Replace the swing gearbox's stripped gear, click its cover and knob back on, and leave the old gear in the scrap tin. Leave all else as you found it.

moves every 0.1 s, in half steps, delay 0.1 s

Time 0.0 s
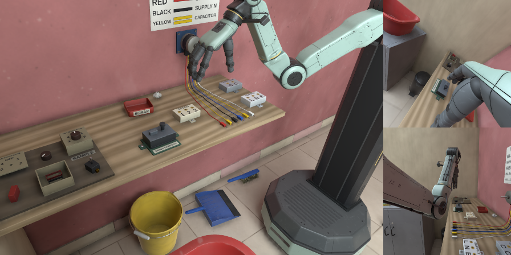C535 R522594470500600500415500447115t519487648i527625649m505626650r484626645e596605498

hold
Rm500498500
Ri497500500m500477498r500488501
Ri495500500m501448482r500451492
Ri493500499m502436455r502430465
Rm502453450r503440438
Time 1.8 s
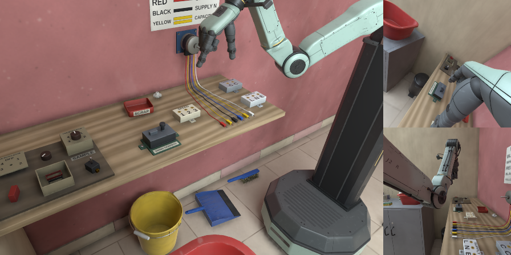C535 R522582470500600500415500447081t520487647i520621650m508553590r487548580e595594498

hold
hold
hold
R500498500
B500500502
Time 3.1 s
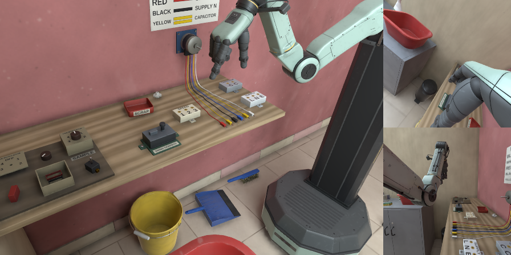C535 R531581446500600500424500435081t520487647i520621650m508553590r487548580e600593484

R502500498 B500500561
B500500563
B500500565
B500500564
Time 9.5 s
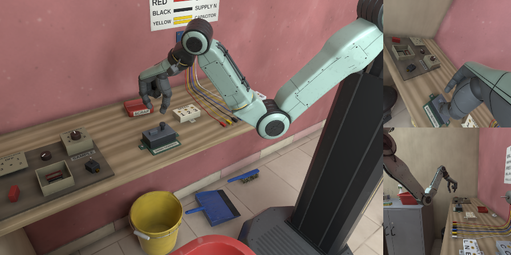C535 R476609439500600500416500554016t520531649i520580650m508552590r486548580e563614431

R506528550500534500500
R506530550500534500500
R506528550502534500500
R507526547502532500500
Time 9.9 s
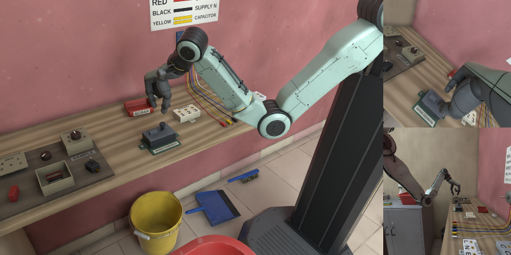C535 R477616451500600499433500575016t520531649i520580650m508552590r487548580e565615433

R507524544500530500500
R504520536500524500500
R503514524502516500500
R501506512502508500500
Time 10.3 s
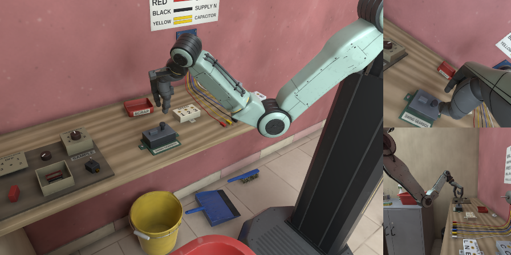C535 R478621461500600499452501588016t520531649i520580650m508552590r487548580e566616436

hold
hold
hold
R500516498
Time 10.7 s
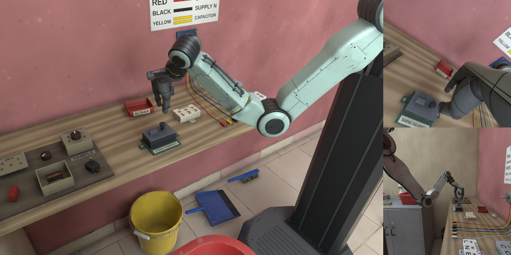C535 R478622462500600500455500589016t520531649i520580650m508552590r487548580e565616436

R502534496
R503548494
R501552494
R502546496
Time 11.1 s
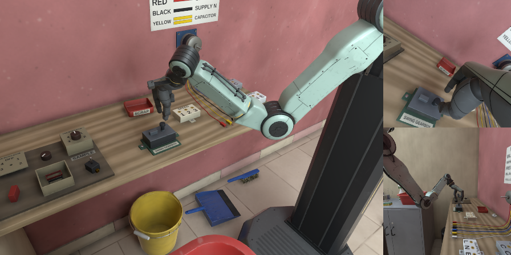C535 R479630461500600500455500589016t520531649i520580650m508552590r487548580e569618435

R500536498
R500530498
R502526498t500502500i500497500
R500516500t500505500i501494500
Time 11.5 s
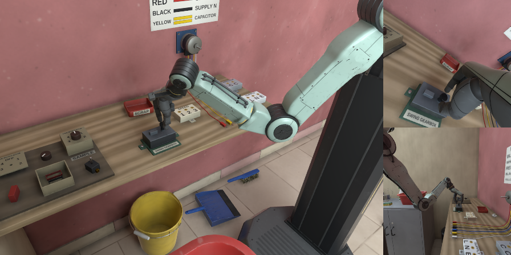C535 R479638461500600500455500589016t520531649i520580650m508552590r487548580e573620435

Ri501494500
Rt500505500i501493500
Rt500504500i500499500
Rt499500500i500497499
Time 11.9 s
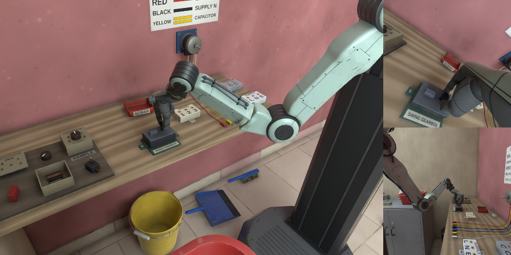C535 R479640461500600500455500589008t520536649i521574651m508552590r487548580e573621435

Rt501513496i502484495m500500498r500500498
Rt503527490i505470488m500499496r500500496
Rt504537484i507461481
Rm500500496r500500496
Rt504536484i507462481m500500496r500500497
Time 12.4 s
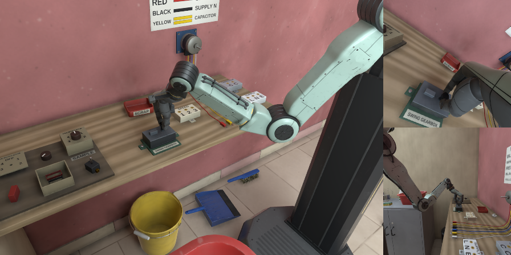C535 R479640461500600500455500589004t520539648i522572650m508552586r487548576e573621435

Rm500500496r500500497
Rm500500496r500501497
R502498500
R502492500m500500496r500501497
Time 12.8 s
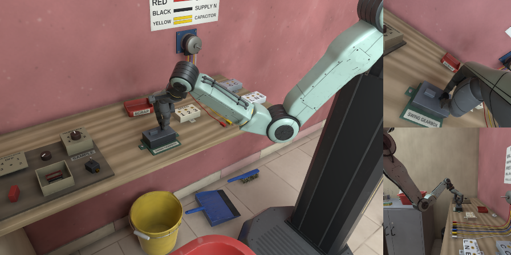C535 R479640461500600500455500589004t519539648i522573650m508552581r487549572e573621435

R500488500
R500484500m500500497r500501497
R502482500
Rm500501498r500501498
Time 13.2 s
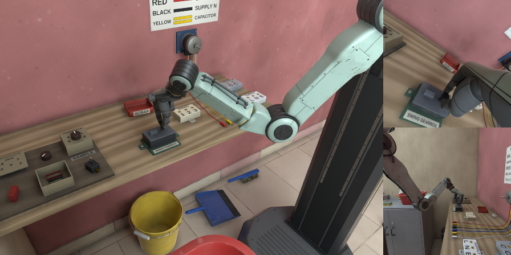C535 R479638461500600500455500589004t518539648i522572650m508552578r487550569e573620435

R500500500
hold
hold
R502498500t506530489i506468486m500501499r500501499
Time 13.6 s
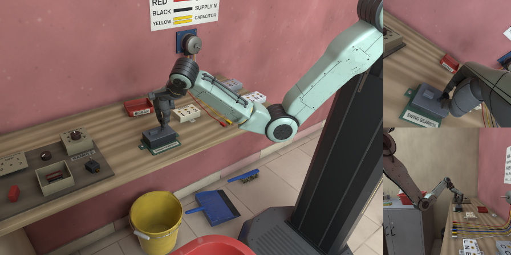C535 R479637461500600500455500589005t518539648i522572650m508553576r487551568e573620435

R502496500t506525491i505472489
R500488500t505522492i504475490
R502482504t504520494i504477492
R513484527t503518494i504479492
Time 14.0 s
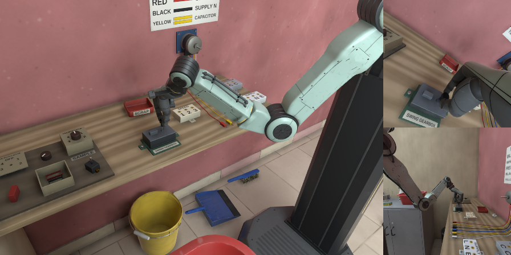C535 R479635461500600500455500589006t519539648i521573650m508554575r487552567e572620435

R522490556t503517495i503480493
R531500577t503517495i503482494
R533512583i503483494
R525542564t503516495
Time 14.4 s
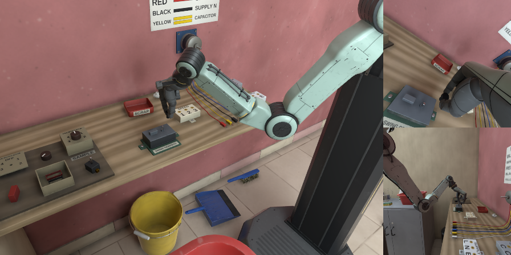C535 R484634474500600500455500589007t519538648i521572650m508554575r487552567e574621440

R514568539
R508570517i502484495
R502556504
R502540500t503515496
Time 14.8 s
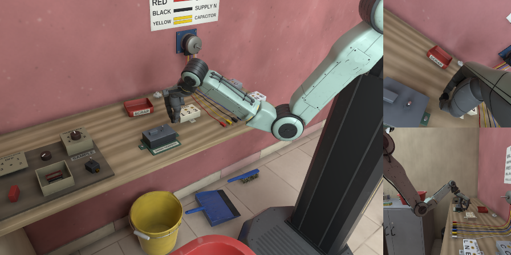C535 R487647482500600500455500589007t520538648i521572650m508554575r487552567e581624443

R502526500t502512497i502488496
R500512498t501504499i501496499
R500506498t499500500i500501500
Rt500499500
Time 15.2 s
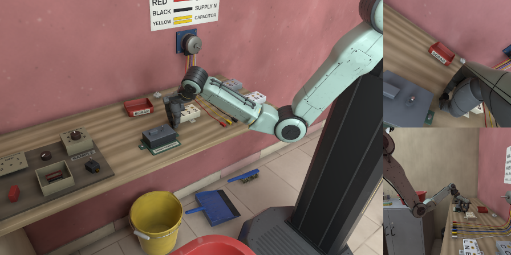C535 R487652482500600500455500589008t520537649i521573651m508554575r487552567e584626442

Ri500501500
Rt500499500
R500498500t500497500i500503500
R500486500t500493500i499508499m500498503r500498504
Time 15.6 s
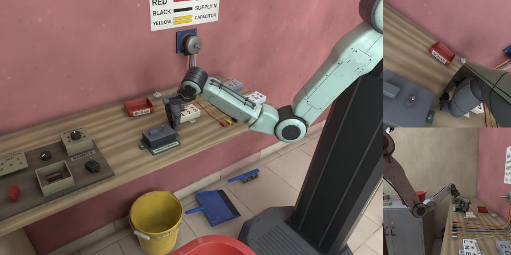C535 R487653481500600500455500589010t519535649i521575651m508554575r487552567e584626442

R500468500t500494500i499507499m500499505r500497507
R500450500t500498500i499504500m500499510r500497509
R496436496t500504500i500497500m500500512r500499509
R485440477i500497500m500500508
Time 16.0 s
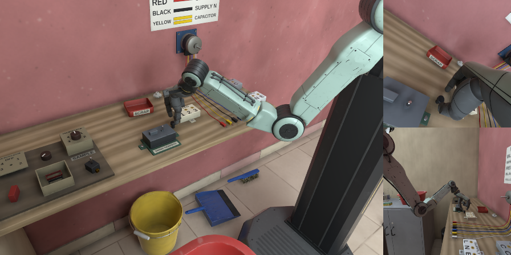C535 R487644481500600500455500589018t519530649i520582650m508552583r487548575e582625442

R473454455t501510498i501492498m500500502r500500501
R463474436t500502500i500498500m500500501r500500501
R458490426t500504499i500496499m499500500r500499500
R458494426t499497501i499503501m500500502r500500501
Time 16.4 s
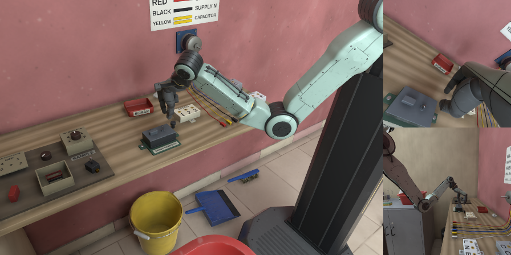C535 R481636470500600500455500589009t520537648i521576650m508552588r487548579e574621440

R460494434i500501501m500500501r500500501
R470496449i500502501
R480498466
R490500485
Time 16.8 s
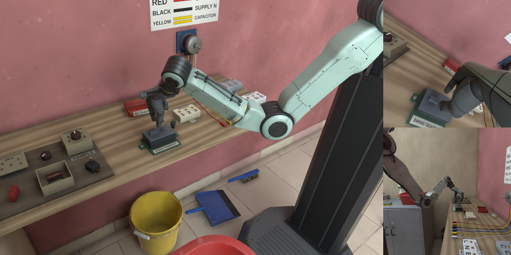C535 R473635457500600500455500589011t519535649i521578650m508552589r487548580e567617434

R498498496
hold
hold
R500512500
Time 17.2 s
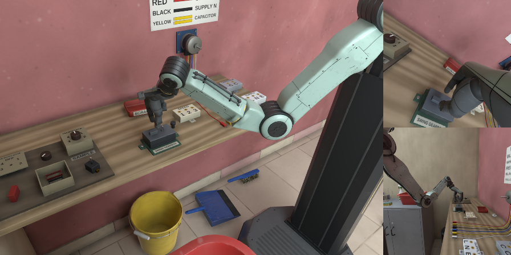C535 R472635456500600500455500589011t519535649i521578650m508552589r487548580e566616433

R500524500
R500526500
R500524500
R500522500
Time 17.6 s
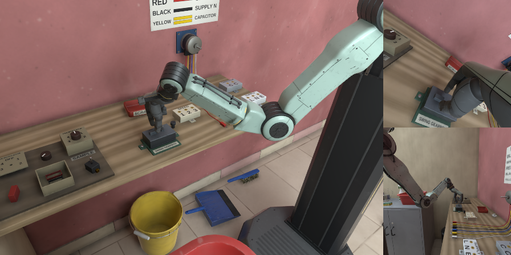C535 R472639456500600500455500589011t519535649i521578650m508552589r487548580e568617433

R500520500t500502500i500497500
R502514500t500505500i500494500
Rt500505500
R500500500500498500500t500505500i501494500
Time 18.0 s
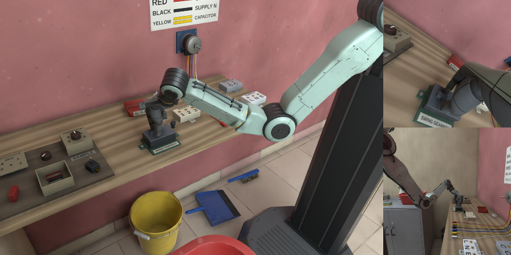C535 R472643456500600500455500589007t519538649i521574651m508552589r487548580e569618433

Rt500504500i501494500
Rt500504500i500498500
Rt500506498i501492497
Rt502520493i504478491m500500497r500500497
Rt504532486i507466484m500499496r500500496
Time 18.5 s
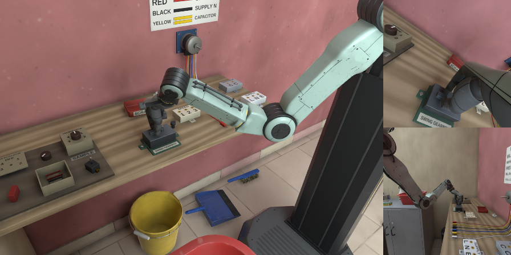C535 R472643456500600500454500589001t519541649i521571651m508552590r487548580e570618433

Rt505536483i508462481
Rm500500496r500500496
Rm500500496
Rm500500496r500500497
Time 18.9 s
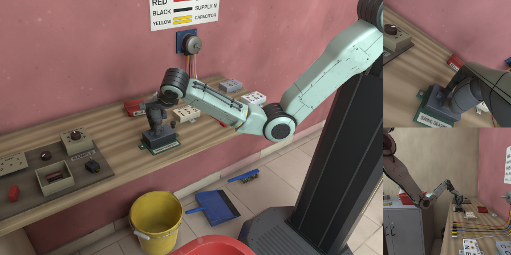C535 R472643456500600500454500589000t519543648i521569650m508552585r487548575e570618433

Rm500500496r500501497
R500498498
Rm500500496r500501497
hold
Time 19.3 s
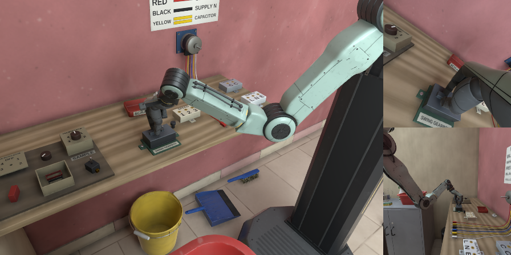C535 R472643456500600500454500589000t519543648i521569650m508552580r487549571e570618433

Ri508462480m500501497r500501497
hold
R500494500
R500486500m500501499r500502499
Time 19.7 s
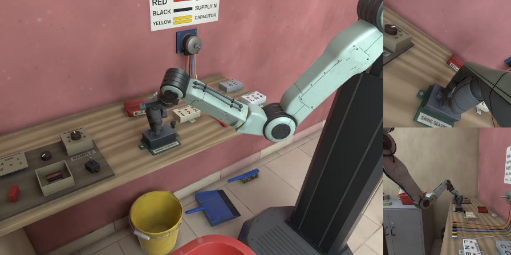C535 R472643456500600500454500589000t519543648i521569650m508553577r487550568e570618433

R500478498
R502476498
R502484500
hold
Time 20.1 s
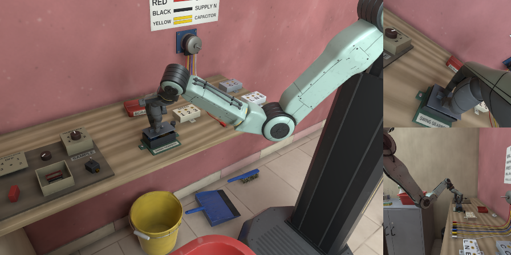C535 R472639456500600500454500589000t519544648i521569650m508554576r487552567e568618433

hold
hold
hold
R498482500t505529487i506468485
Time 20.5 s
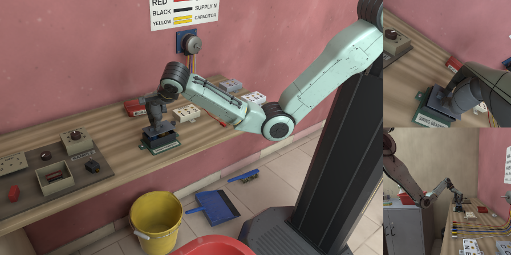C535 R472639456500600500454500589000t519544648i521569650m508554576r487552567e568617433

R495468507t504525490i505472488
R479474530t504522492i505475490
R464488556t503520493i503477491
R452498574t504518493i501478491
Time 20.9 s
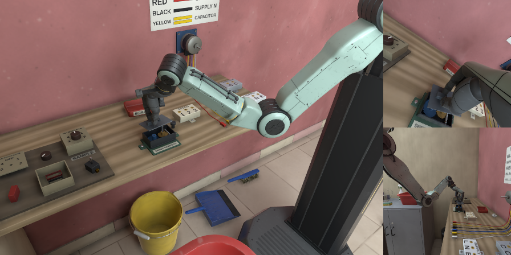C535 R469634461500600500454500589000t519543648i526569651m508554576r487552567e565615434

R448510578t504517494i499479492
R459538563t505517494i503481492
R472564541i503482493
R486570520t503517495
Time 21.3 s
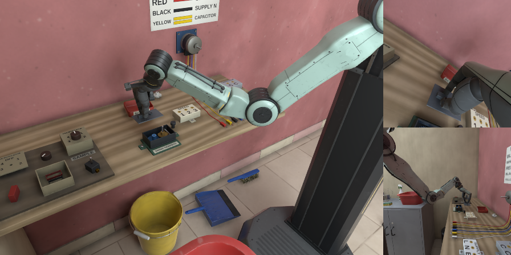C535 R459640476501600500454501589000t520542648i521569650m508554576r487552567e558610441

R497558506t503516495
R502542500i503483494
R502528500t502512496i502487496
R500514500t501504499i501496499
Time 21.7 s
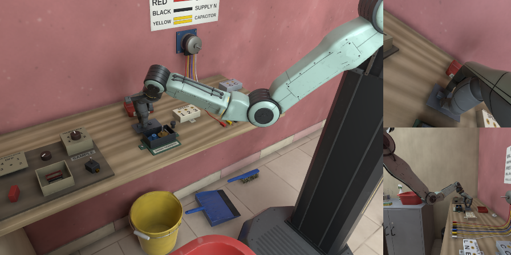C535 R458651477500600500454500589001t520542648i522569650m508554576r487552567e559611442

R500506500t500499500i500500499
Ri500501500
hold
Rt500499500i500501500
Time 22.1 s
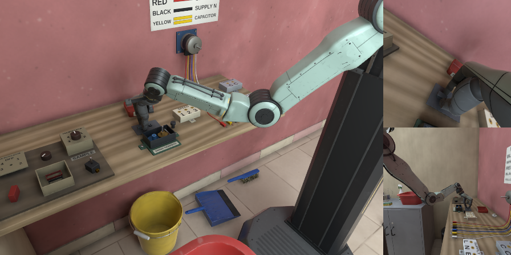C535 R458652477500600500454500589004t520540649i521571650m508554576r487552567e560611442

R500498498t500497500i500502500
R500482498t500493500i499507499m500499503r500498503
R502462500m500500505r500497507
R504440498t499497500m500497507r500497508
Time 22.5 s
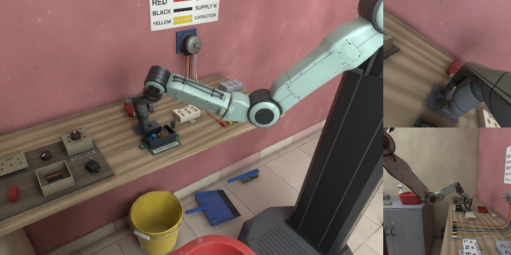C535 R458649477500600500454500589010t520536649i521575650m508553577r487551569e560611442

R511430491t499503500i500499500m499499511r500498509
R535444472t500505500i500497500
R559466453t500502500i500501500r500500504
R572484442t500501500i500499500m500501502
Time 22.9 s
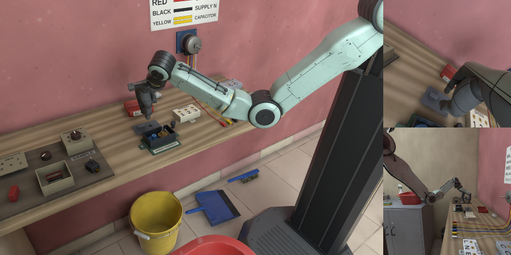C535 R464637473499600500454500589008t520537649i521576650m508552589r487548579e560611441

R572492442500502498500t500505499i500496499m500501500r500501500
R557498453t500501500i500500501m500501500r500500501
R539500468t500499500i500501500r500499500
R518502484t500504499i500496499m500500499r500500499
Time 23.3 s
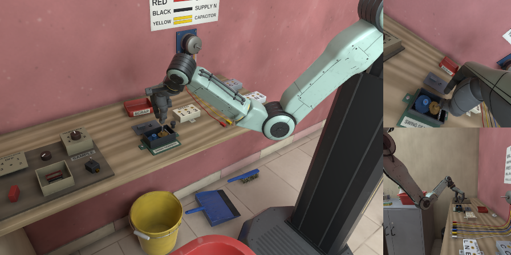C535 R477635462499600500455499589006t520540648i521576650m508553589r487549580e570619436

R506502495t500498500i500499500m500500501r500500499
hold
Rm500500501r500500501
hold
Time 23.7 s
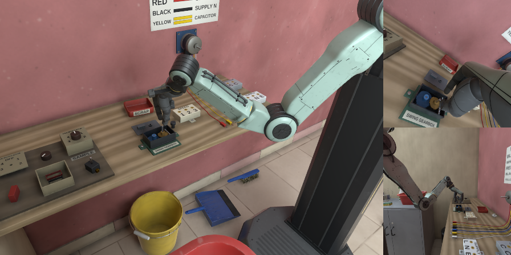C535 R479635461500600500455500589007t519538648i521575650m508553590r487548579e571620435

hold
R500518500
R500536500
R500544500
R500540500
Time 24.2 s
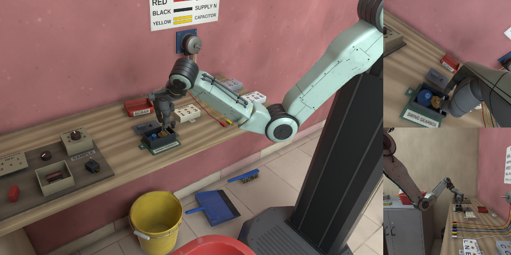C535 R479639461500600500455500589008t519537648i521575650m508553590r487549580e573620435

R500534500
R500528500t500501500i500499500
R500516498t500504500i500495500
R500508498
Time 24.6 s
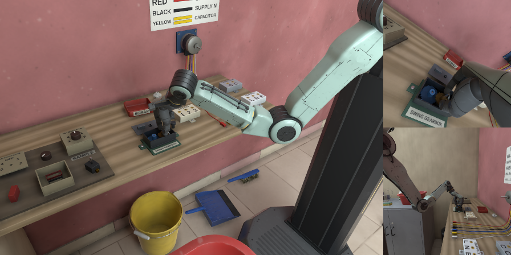C535 R479647461500600500455500589008t519537648i521575650m508553590r487549580e576622435

Rt500503500i500495500
Rt501500500i500498499
Rt500505499i501493498m500500498r500500498
Rt501510497i502489496m500499496r500500496
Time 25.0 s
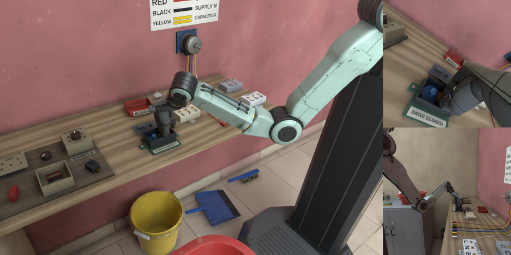C535 R478647461500600500455500589003t520540649i521571651m508553590r487549580e576622435

Rt501512496i502488496
R502498500t501512496i502488496m500500496r500500496
R502484500m500500496r500500497
R500466500m500500496r500500497
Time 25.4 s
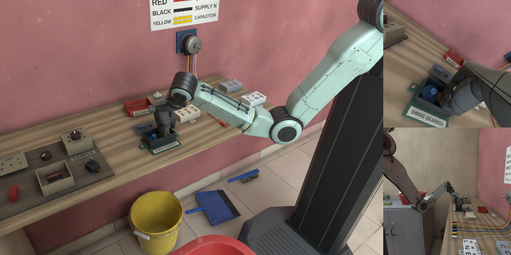C535 R479647461500600500455500589000t519542648i522570650m508552586r487549576e576622435

R500452500t502510497m500500496r500500497
R500446500
R500450500t503511497m500500496r500501497
R500458500
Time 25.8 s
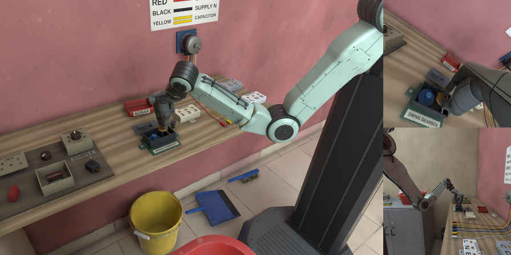C535 R479638461500600500455500589000t518542648i522570650m508553581r487549572e573620435

R500478500m500500497r500501497
R500494500m500501497r500501498
hold
Rt503511497r500502499
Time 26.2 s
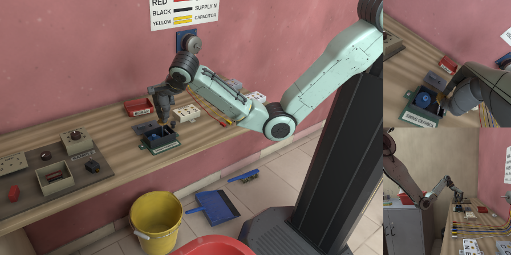C535 R479633461500600500455500589000t519542648i522570650m508553577r487550569e570619435

hold
hold
R491500513
R481500530
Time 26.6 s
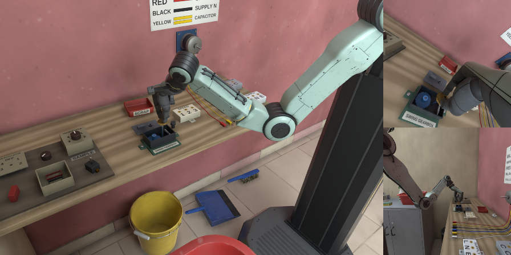C535 R479633461500600500455500589001t519542648i522569650m508554576r487552568e570619435

R470500552
R461502569
R455502580
R451502584
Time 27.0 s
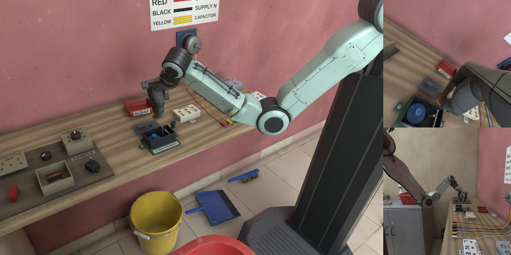C535 R472633471501600500455500589001t519542648i522569650m508554576r487552568e565616440

R451502584
R451504584t504512497i501490497
R449506584
R451512584
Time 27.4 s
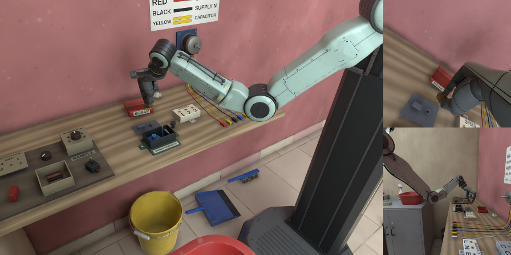C535 R461634490501600500455501589001t519542648i522570650m508554576r487552568e557608449

R455518580
R458522571
R468518554
R480514536
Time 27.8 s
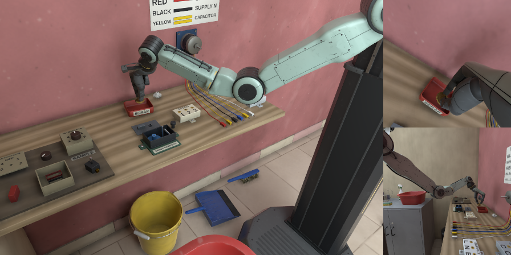C535 R451638507501600499455501589001t520542648i521570650m508554576r487552568e549597458

R490506517
hold
R500500498
hold
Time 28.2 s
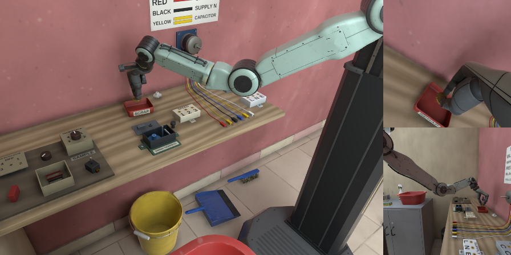C535 R448639512501600500455500589001t520542648i521570650m508554576r487552568e546594460

hold
hold
R502512500
R504526502
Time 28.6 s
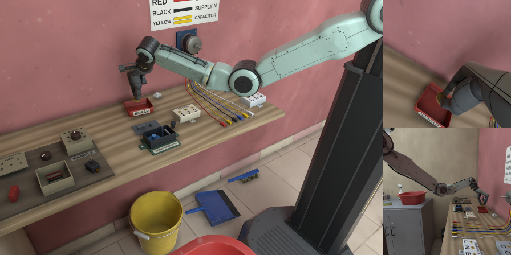C535 R448640512500600500455500589001t520542648i521570650m508554576r487552568e547594460

R504536502
R502538500
R500530500
R500520500t502508497i502491497
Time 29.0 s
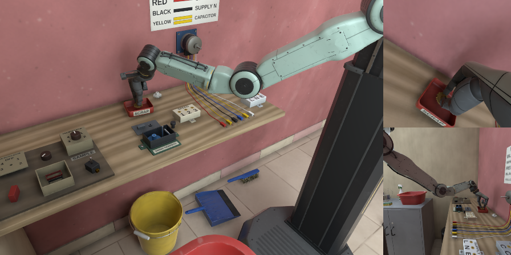C535 R449648512500600500455500589001t520542648i521570650m508554576r487552568e548595460

R500510500t501503499i501497499
Rt500499500i500501500
R500502500
Rt500499500i499501500
